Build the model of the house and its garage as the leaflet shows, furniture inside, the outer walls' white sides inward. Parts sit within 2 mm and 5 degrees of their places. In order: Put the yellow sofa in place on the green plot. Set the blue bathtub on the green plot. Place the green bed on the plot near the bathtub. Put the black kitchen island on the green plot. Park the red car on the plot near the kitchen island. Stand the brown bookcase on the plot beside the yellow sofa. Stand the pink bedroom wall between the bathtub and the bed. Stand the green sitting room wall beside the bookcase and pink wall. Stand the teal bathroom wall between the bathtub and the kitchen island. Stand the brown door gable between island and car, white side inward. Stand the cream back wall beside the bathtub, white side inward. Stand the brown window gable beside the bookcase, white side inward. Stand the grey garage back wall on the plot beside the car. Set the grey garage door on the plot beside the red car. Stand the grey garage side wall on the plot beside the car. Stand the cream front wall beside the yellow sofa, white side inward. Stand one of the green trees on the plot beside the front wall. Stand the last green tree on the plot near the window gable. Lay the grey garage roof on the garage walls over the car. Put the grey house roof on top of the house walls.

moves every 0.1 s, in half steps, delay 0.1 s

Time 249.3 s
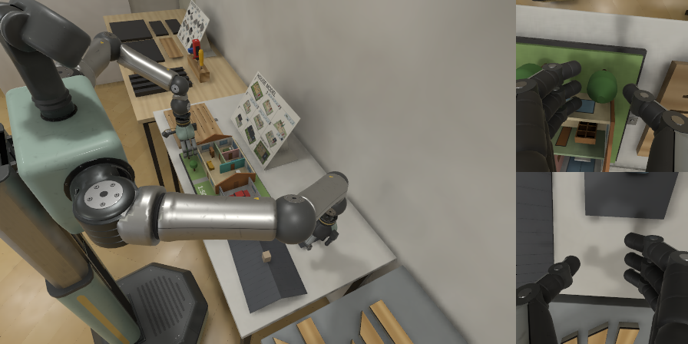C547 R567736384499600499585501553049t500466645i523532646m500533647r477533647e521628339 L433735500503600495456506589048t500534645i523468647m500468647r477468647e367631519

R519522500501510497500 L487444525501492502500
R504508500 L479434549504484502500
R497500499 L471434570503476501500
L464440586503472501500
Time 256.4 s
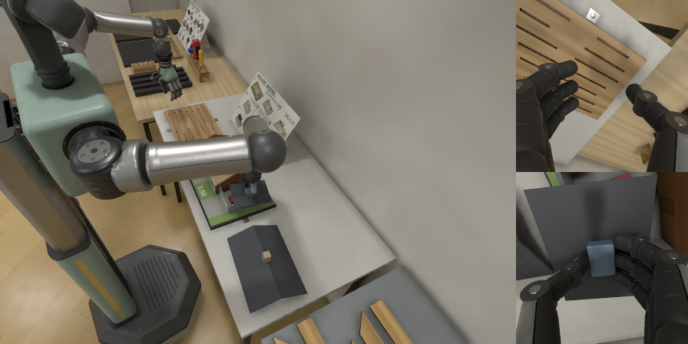C547 R503728438501600499475501597024t500479645i523520646m500520646r477518646e508616376 L403709570501600500420501560053t500536645i523466647m500466647r477466647e337619545

R465512512500476500500
R484508505
R494504499
hold
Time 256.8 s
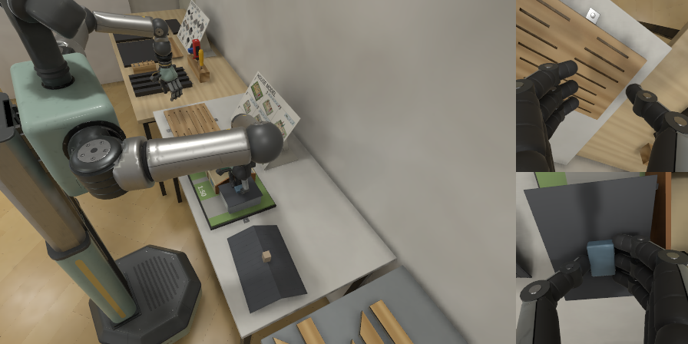C547 R495730442501600499457501590024t500479645i523520646m500520646r477518646e506616382 L403709570501600500420501560053t500536645i523466647m500466647r477466647e337619545

hold
R501498497
R501498497500498500500i500494498r500497499
hold
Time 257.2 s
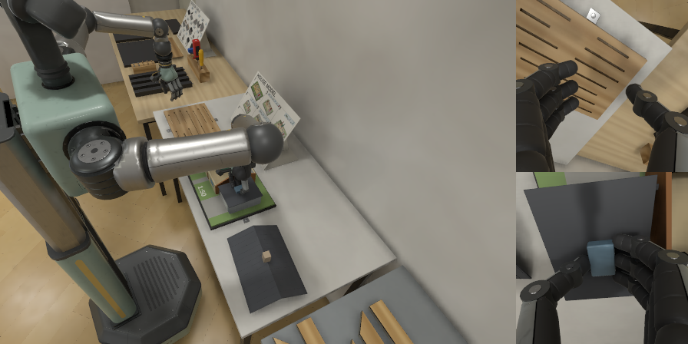C547 R495730442501600499457501590024t500479645i523520646m500520646r477518646e506617382 L403709570501600500420500560053t500536645i523466647m500466647r477466647e337619545

R499498498
hold
hold
R500498500502502499500
R499498503503504501500
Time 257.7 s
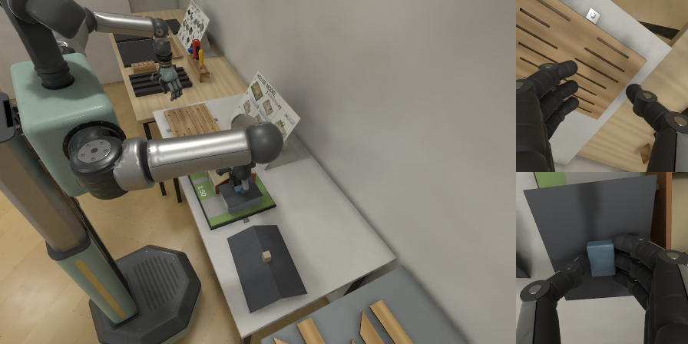C547 R495730442501600499457501590024t500479645i523520646m500520646r477518646e506617382 L403709570501600500420500560053t500536645i523466647m500466647r477466647e337619545

R499498506504504502500
R499498506504504502500
hold
R499502498
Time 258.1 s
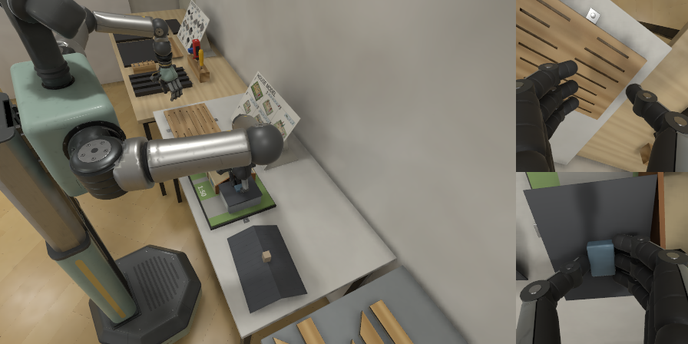C547 R495730443499600502459498591024t500479645i523520646m500520646r477518646e507617381 L403709570501600500420501560053t500536645i523466647m500466647r477466647e337619545

R499508498
R499510498
R500508496
R500506496
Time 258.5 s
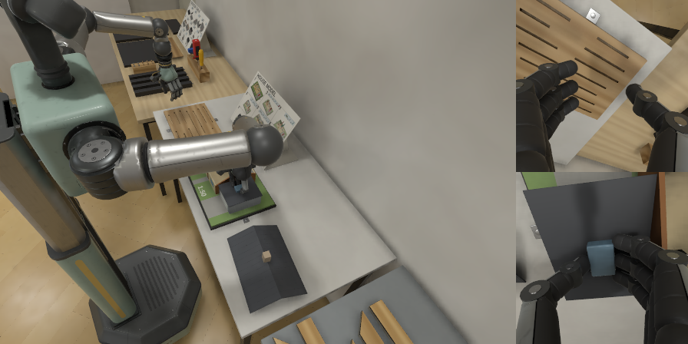C547 R495732444499600502459498591024t500479645i523520646m500520646r477518646e507618382 L403709570501600500420501560053t500536645i523466647m500466647r477466647e337619545

hold
R499500498
hold
hold
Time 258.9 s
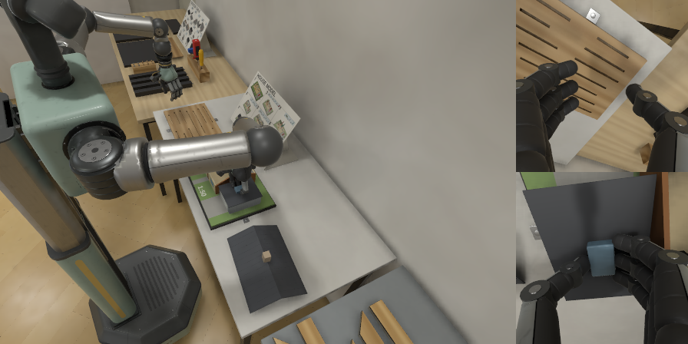C547 R495733444500600502459498591024t500479645i523520646m500520646r477518646e507619382 L403709570501600500420501560053t500536645i523466647m500466647r477466647e337619545

Rt500508498m500494499r500498500
Rt500503499i500498499m500498499r500499500
R498498497t500499500i500501500m500501500r500501500
hold
Rt500499500i500501500m500501500r500501500
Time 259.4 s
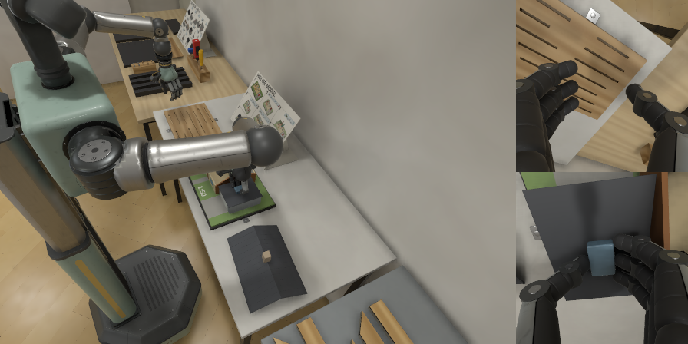C547 R495733444500600502459498591025t500478645i523520646m500521647r477519646e507619382 L403709570501600500420501560053t500536645i523466647m500466647r477466647e337619545

Rt500499500i500501500m500501500r500501500
R499496498t500497500i500502500m500502500r500503500
R501490497t500493500i500506500m500506500r500507500
R500478496t500491500i500508500m500508500r500509500
R501470490i500507500r500508500
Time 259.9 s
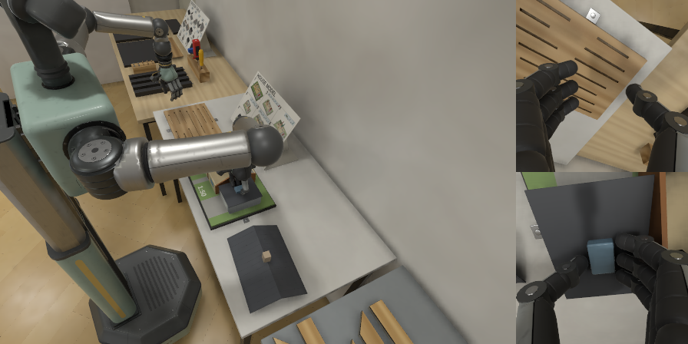C547 R495732443499600502459498591034t500474645i523525646m500525647r477524646e507619382 L403709570501600500420501560053t500536645i523466647m500466647r477466647e337619545

R509470469499500498500
R519478441499502498500
R530486413497504499500i500501500e507482429
R536490395497504499500e504482412
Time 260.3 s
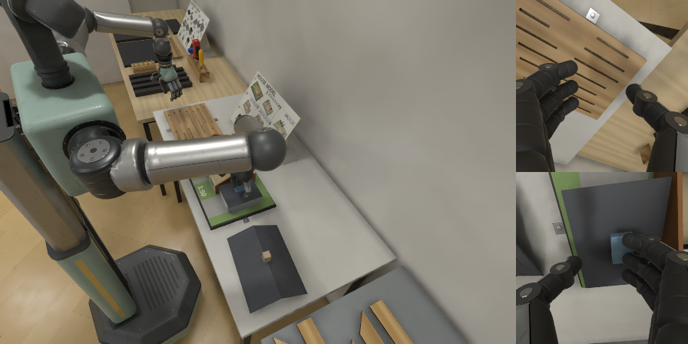C547 R498726435500600501460499592045t500468645i523530647m500530647r477530646e508615374 L403709570501600500420501560053t500536645i523466647m500466647r477466647e337619545

R537494389497502499500e502506397
R538496387497504499500e495518390
R539498386497504499500e487514393
R538500387496504498500e480520392
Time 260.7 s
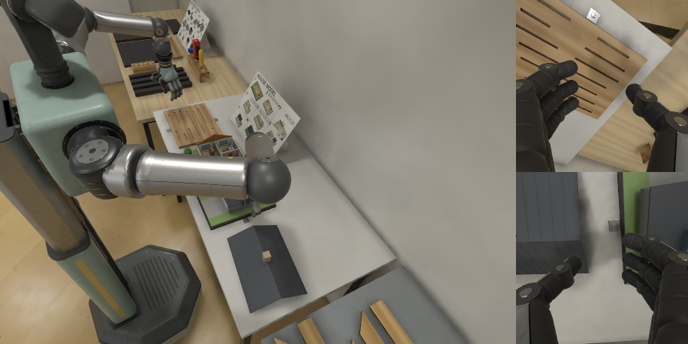C547 R507725410501600499463501593045t500468645i523530647m500530647r477530646e508614351 L403709570501600500420501560053t500536645i523466647m500466647r477466647e337619545

R538500387496504498500
R538504387496504498500
R535508393497504499500
R531510403497504499500
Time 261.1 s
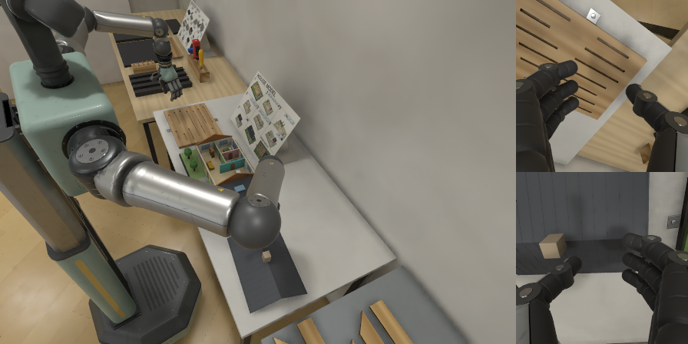C547 R515726386502600497466504594045t500468645i523530647m500530647r477530646e502618328 L403709570501600500420500560053t500536645i523466647m500466647r477466647e337619545

R524512426e474516450
R517514449497502499500e484518470
R507512474e496510493
R500506493499500498500
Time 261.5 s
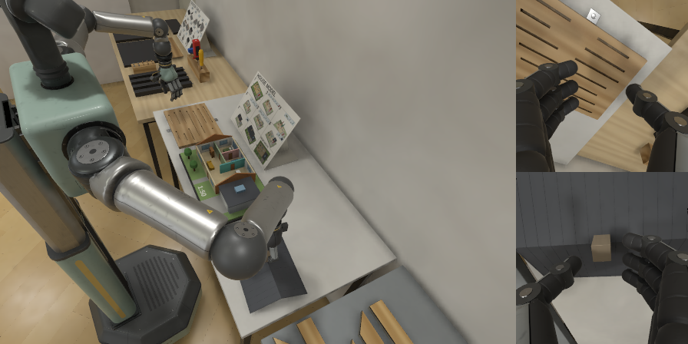C547 R520729371501600495468505594045t500468645i523530647m500530647r477530646e496621316 L403709570501600500420500560053t500536645i523466647m500466647r477466647e337619545

hold
hold
hold
hold
hold
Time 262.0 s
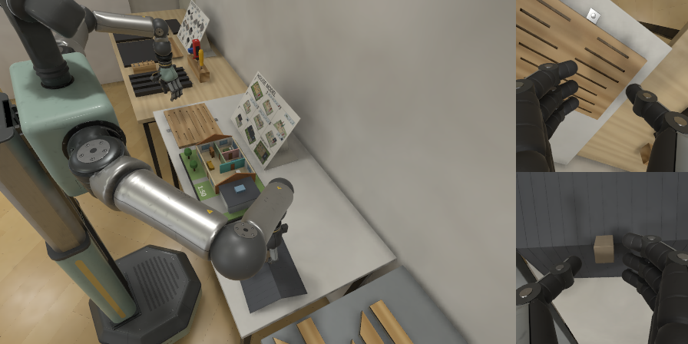C547 R520729371502600495467505594045t500468645i523530647m500530647r477530646e495621315 L403709570501600500420500560053t500536645i523466647m500466647r477466647e337619545

hold
R499500503
hold
hold
hold
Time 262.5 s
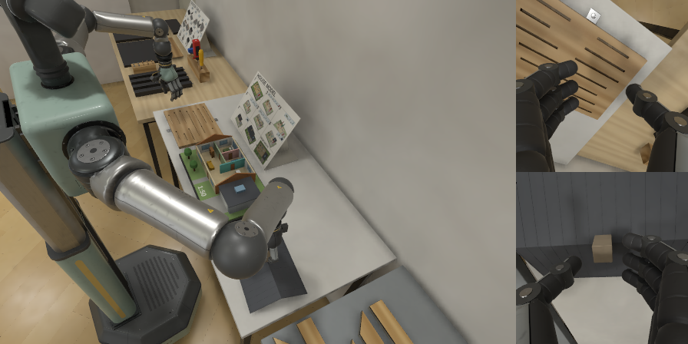C547 R520730372502600495467505594045t500468645i523530647m500530647r477530646e496621316 L403709570501600500420500560053t500536645i523466647m500466647r477466647e337619545

R498508497t500503500i500497500m500496500r500497500e502514503 Le504510500
R498516497t500507500i500493500m500493500r500493500
R499522498498498501500t500510500i500490500m500490500r500490500
R500522500t500512500i500489500m500489500r500489500
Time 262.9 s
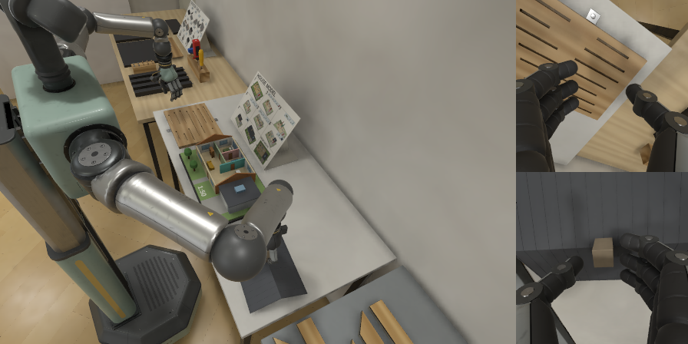C547 R520732372502600495467505594040t500470645i523528647m500528647r477528646e496623316 L403709570501600500420500560053t500536645i523466647m500466647r477466647e337620545

R497520499500500500500t500512500i500488500m500488500r500488500
R497514499t500511500i500489500m500489500r500489500
Rt500501499i500500499m500499499r500501500
R499502498t500505497i500501499m500497498r500502499
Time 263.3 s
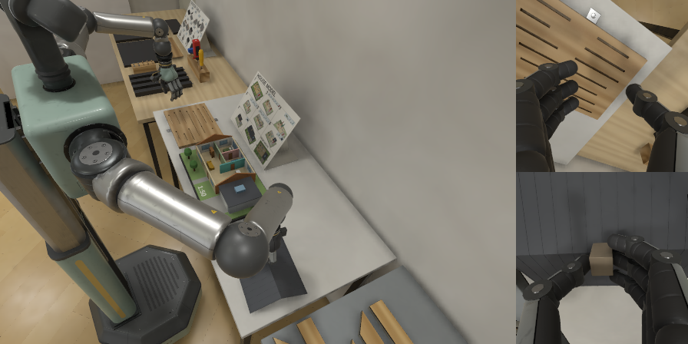C547 R520736372502600494467506594020t500481646i523514647m500518648r477514647e497625318 L403709570501600500420500560053t500536645i523466647m500466647r477466647e337620545

Rt500509495i500500498m500494496r500500498
hold
Rt500511496i500496499m500490497r500495499
R499496498t500510497
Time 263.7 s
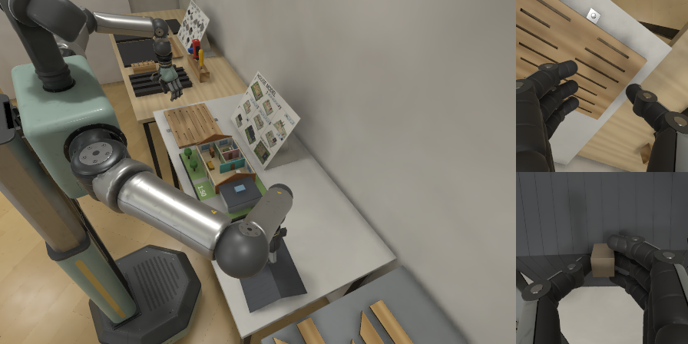C547 R520736372502600494467506594020t500482644i523514645m500520647r477514645e497625318 L403709570501600500420500560053t500536645i523466647m500466647r477466647e337620545

R499478498t500509497m500489497
R497458499i500498500m500488497
R495440503m500487496
R493428511m500486496r500499500
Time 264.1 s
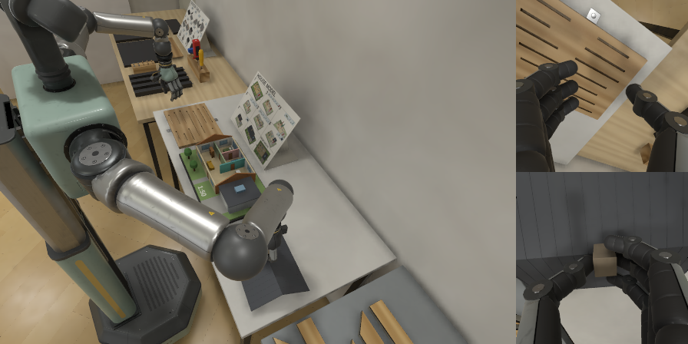C547 R520730372502600495467506594019t500484644i523511645m500521647r477511645e496624316 L403709570501600500420500560053t500536645i523466647m500466647r477466647e337620545

R484432538
R475444565501498502500
R468460581e533474560
R467470587501498502500e534476566
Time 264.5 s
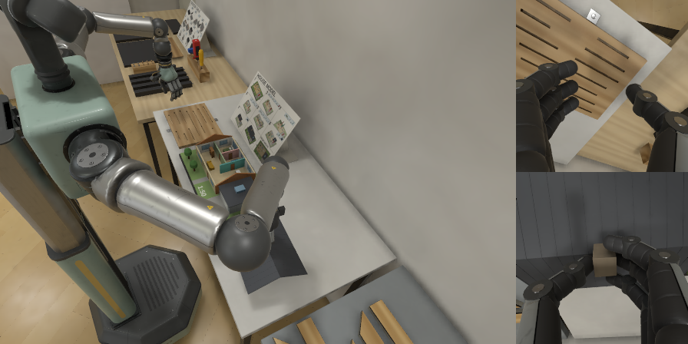C547 R516717382502600495466505594019t500484644i523511645m500521648r477510645e497620319 L403708570501600500420500560053t500536645i523466647m500466647r477466647e337620545

R464476589503498501500e532482577
R463480587503498501500e528474579
R463482587503496501500e524468591
R464484589e521478590
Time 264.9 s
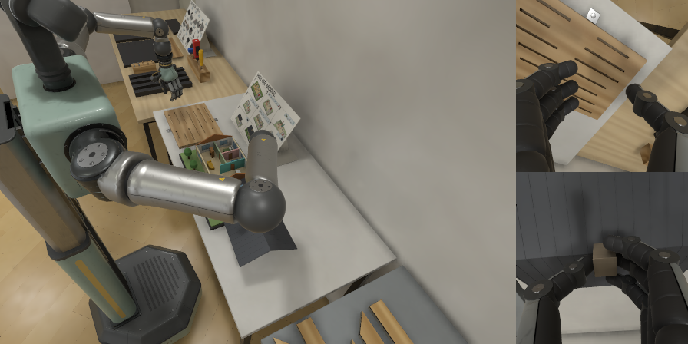C547 R510713400501600497465504594019t500484644i523511645m500521648r477510645e504614335 L403709570501600500420500560053t500536645i523466647m500466647r477466647e337620545

R465488591503498501500e517490591
R465488591504498502500t500508498i500499500m500485495e512492587
R464490589504498502500e506494588
R464492586503496501500e501496589
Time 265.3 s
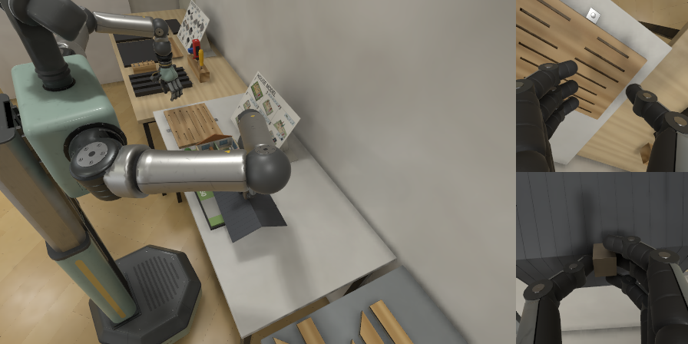C547 R501710423500600498463502593019t500484644i523510645m500520648r477510645e508610354 L403709570501600500420500560053t500536645i523466647m500466647r477466647e337620545

R465490588e497496589
R465492591503498501500
R464494589503498501500
R464496586504498500500t500509497i500499500m500484495r500499500
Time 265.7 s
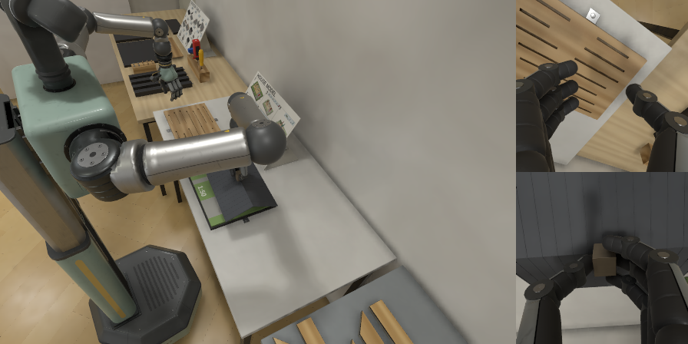C547 R493709443500600499461501592019t500484644i523510645m500520648r477510645e507610375 L403709570501600500420500560053t500536645i523466647m500466647r477466647e337620545

R465496588506498501500
R465496588e473502585
R464498589503496501500
R464500589
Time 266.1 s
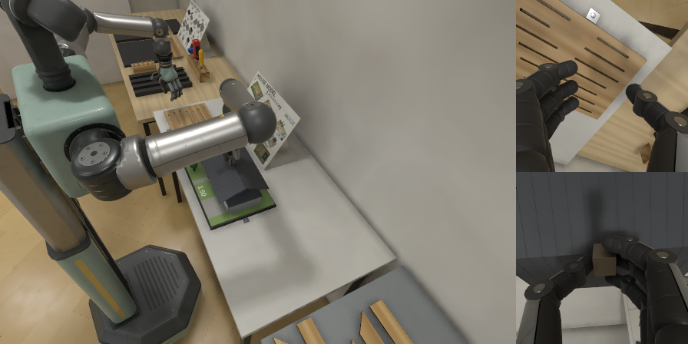C547 R485709463499600501459499591019t500484644i523509645m500520648r477510645e502611393 L403709570501600500420500560053t500536645i523466647m500466647r477466647e337620545

R466502585503498501500
R468504581503498501500
R476508563503498501500
R482510539
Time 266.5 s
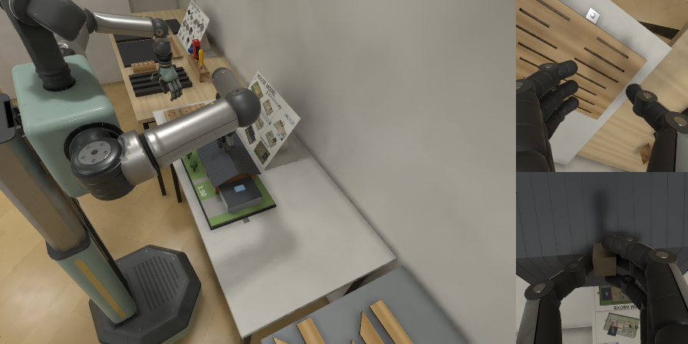C547 R478710483499600502457498590019t500484644i523509645m500520648r477509645e493613411 L403709570501600500420500560053t500536645i523466647m500466647r477466647e337620545

R492506517
R497502502
R500500496
hold
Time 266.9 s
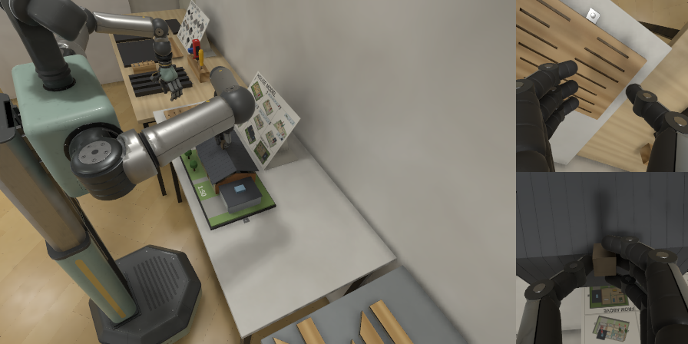C547 R476712487499600503457497590019t500484644i523509645m500520648r477509645e490615416 L403709570501600500420500560053t500536645i523466647m500466647r477466647e337620545

hold
hold
hold
hold
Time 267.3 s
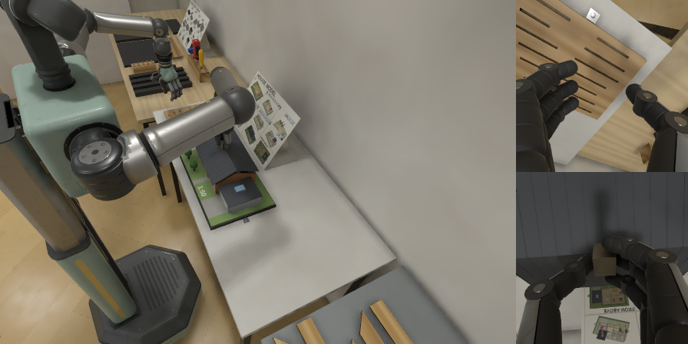C547 R476712487499600503457497590019t500484644i523509645m500520648r477509645e490615416 L403709570501600500420501560053t500536645i523466647m500466647r477466647e337620545

R500496496
R499496494
R500496496
hold
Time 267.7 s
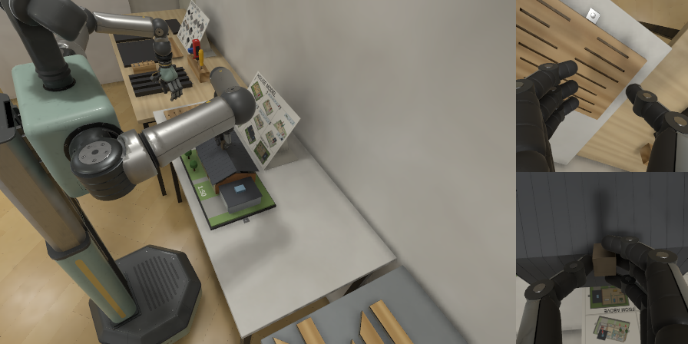C547 R476712486499600503457497590019t500484644i523509645m500520648r477509645e490615415 L403709570501600500420501560053t500536645i523466647m500466647r477466647e337620545

hold
Rm500483494r500499500
R498498497501498497500
R497498499499498494500
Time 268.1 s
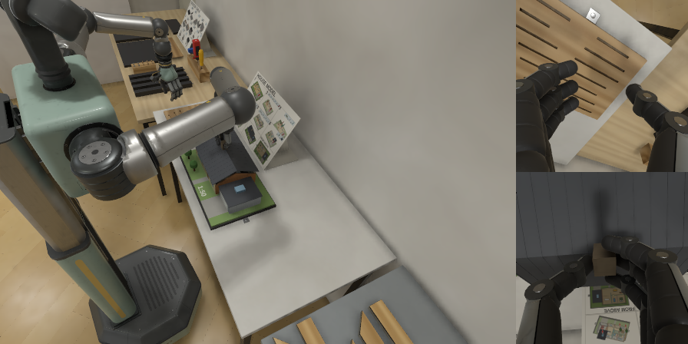C547 R476712486499600503457497590019t500484644i523509645m500520648r477509645e490615416 L403709570501600500420501560053t500536645i523466647m500466647r477466647e337620545

R497502499
R499506498499500498500
R500508496
R500508496e496500505
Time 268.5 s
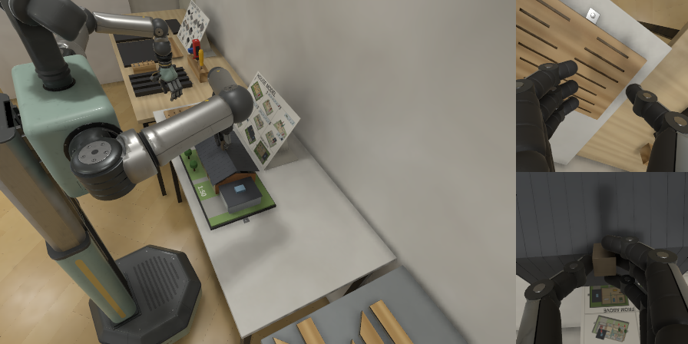C547 R476713487502600502456499590019t500484645i523509645m500520648r477509645e489615417 L403709570501600500420501560053t500536645i523466647m500466647r477466647e337620545

R500508496
R498508497
R498508497
R499508498
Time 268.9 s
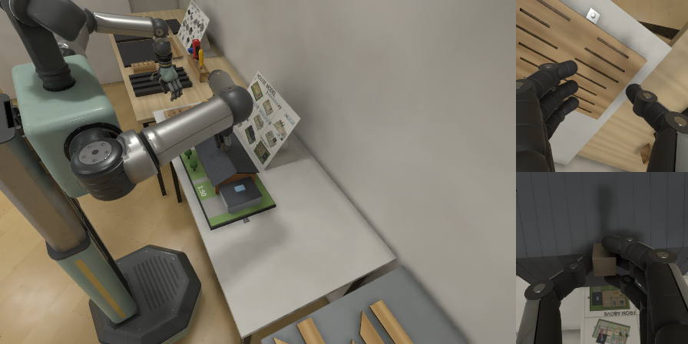C547 R476716486502600502456499590019t500484645i523509645m500520648r477509645e488616418 L403709570501600500420500560053t500536645i523466647m500466647r477466647e337620545

R499508498
R500508496
R500506496
R501504497
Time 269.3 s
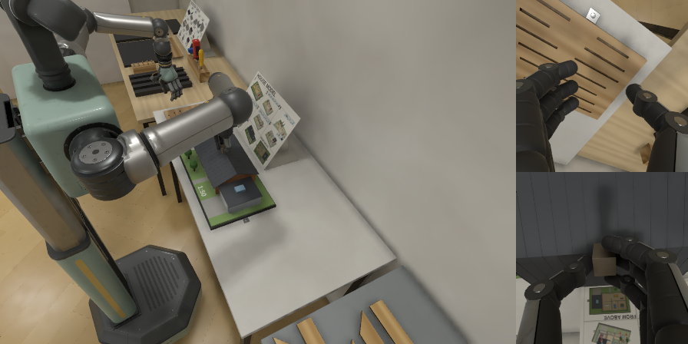C547 R476718486502600502456499590019t500484645i523509645m500520648r477509645e488618418 L403709570501600500420501560053t500536645i523466647m500466647r477466647e337620545

R499502498
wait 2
Rt500506498m500488496
R500498496t500502500m500496499
Rt500499500m500501500
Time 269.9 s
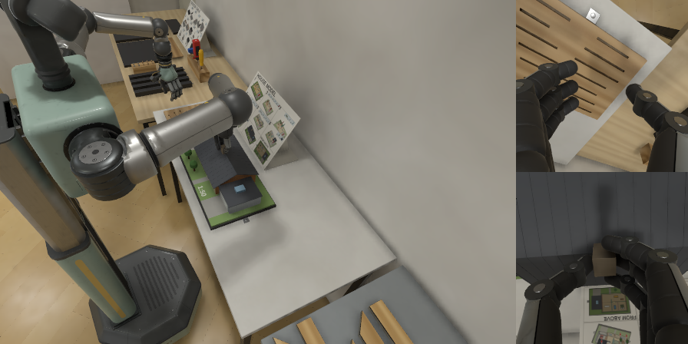C547 R476719487502600502456499590019t500484644i523509645m500520648r477509645e488618418 L403709570501600500420501560053t500536645i523466647m500466647r477466647e337620545

Ri500501500r500501500
Rt500499500i500502500m500501500r500502500
Rt500499500
R499496498t500496499i500504500m500503499r500504500
R499490498t500492500i500510501m500506499r500511501
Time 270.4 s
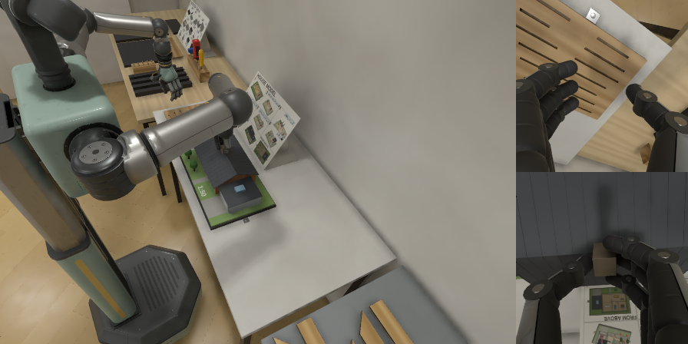C547 R476719486502600502456499590023t500482645i523510645m500522648r477510645e488618418 L403709570501600500420501560053t500536645i523466647m500466647r477466647e337620545

R498472497t500489500i500515502m500507499r500515502
R500454493i500514502r500514502
R502428480500498500500t500495500m500501499e504444483
R504410462e509424469
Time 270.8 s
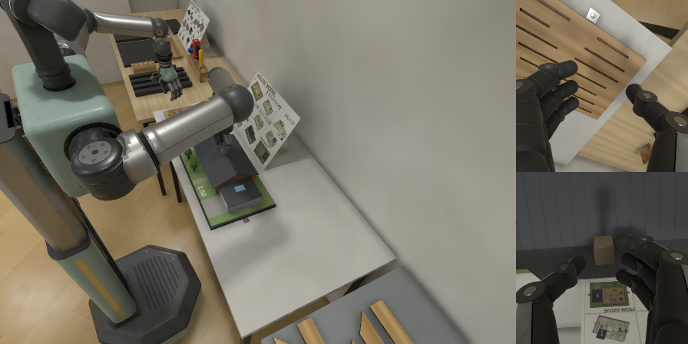C547 R476713486502600502456499590038t500473645i523523646m500528647r477523646e489615417 L403709570501600500420501560053t500536645i523466647m500466647r477466647e337620545

R508406441500496500500t500499500m500499500r500502500e515416448
R510412423498494501500e515416434
R513420412498494501500i500501500e517430426
R516428405498494501500e520444415
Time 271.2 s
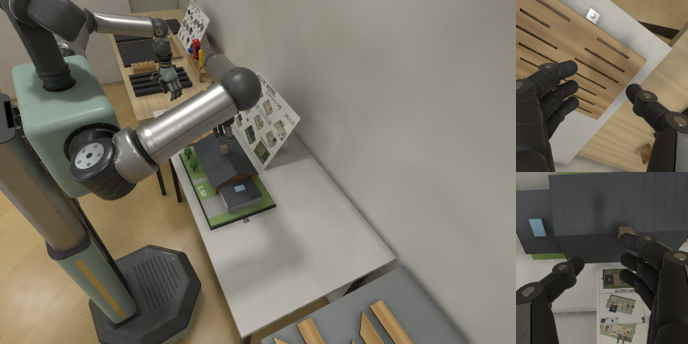C547 R478691472502600502453499588039t500471645i523527647m500528647r477527647e492597405 L403709570501600500420501560053t500536645i523466647m500466647r477466647e337620545

R518442404497494502500e511442415
R517452407497494502500e506450419
R513472426e506474437
R509494450498498501500
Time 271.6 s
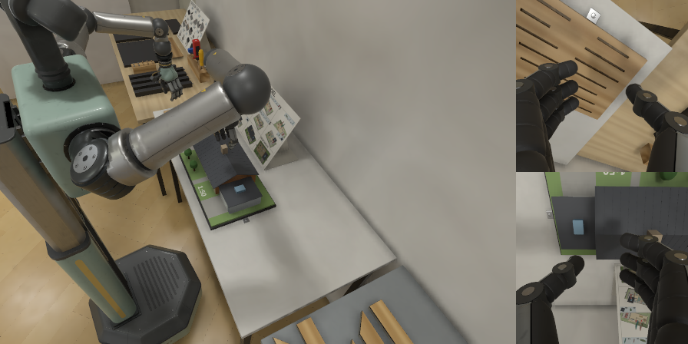C547 R482679453501600501449499586039t500471645i523527647m500528647r477527647e496584385 L403709570501600500420501560053t500536645i523466647m500466647r477466647e337620545

R505502473
R502502492
hold
hold
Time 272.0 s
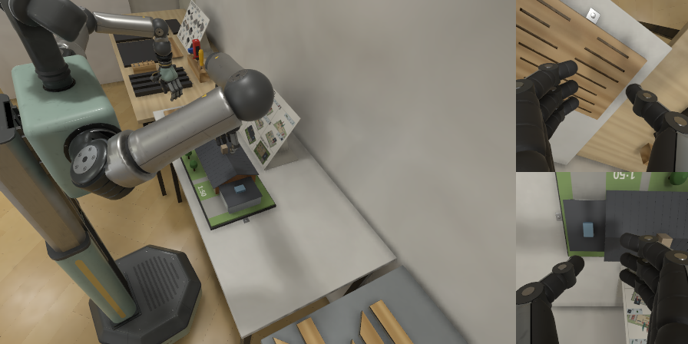C547 R483680448500600500449500586039t500471645i523528647m500528647r477527647e497583379 L403709570501600500420501560053t500536645i523466647m500466647r477466647e337620545

hold
hold
R500500496
hold
hold
